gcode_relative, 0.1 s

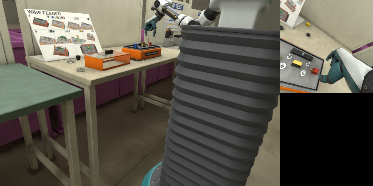R 606 -376 1004, 0 0 -100, 99 -13 0, 38, tips 15 10 124, 15 83 125, 7 44 73, -10 41 64, -21 39 58. Base. Camera -151 742 1089, 54 -75 -38, -79 -61 6

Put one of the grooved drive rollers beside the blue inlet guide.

G91 G1 X0.0 Y0.0 Z0.0 A0.0 B0.0 C0.0 S39.0
M100 (ring) 0.1 -1.5 1.0
